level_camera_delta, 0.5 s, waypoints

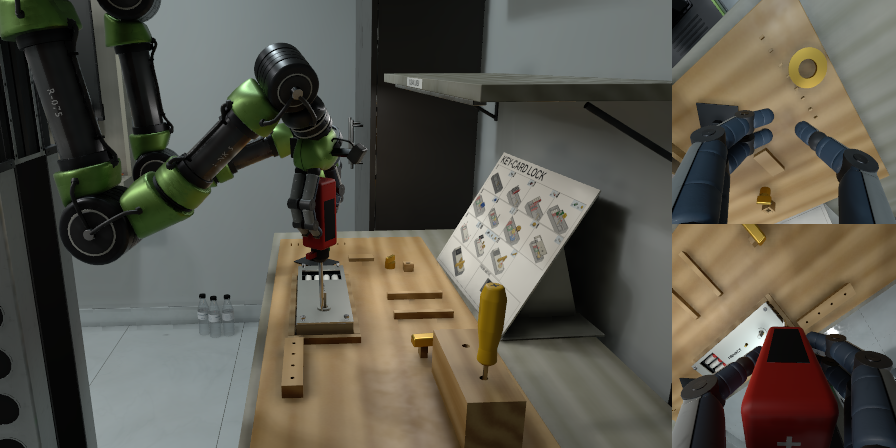R -25 239 861, 3 100 0, -51 2 -86, 36, tips 0 -24 144, 12 30 146, -12 27 147. L -25 369 1374, 0 100 1, 61 0 79, 21, tips 0 20 145, 12 -19 146, -12 -19 146. Base. Camera 465, 0 27 96, 100 0 0

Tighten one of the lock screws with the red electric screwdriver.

R474508522501486502486t500534484i500469489m500467487 L500500500500500500499t500500500i500500500m500500500 B500500500
